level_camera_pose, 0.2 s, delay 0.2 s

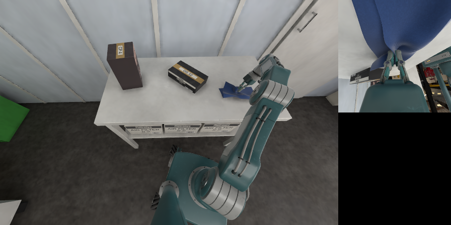R 464 593 499, -39 90 -20, 21 -12 -97, 2. Base. Camera 625, 0 88 48, 100 0 0
R616648375461590480521488403002 B500500500

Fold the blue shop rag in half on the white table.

R617647375466592482518487403000
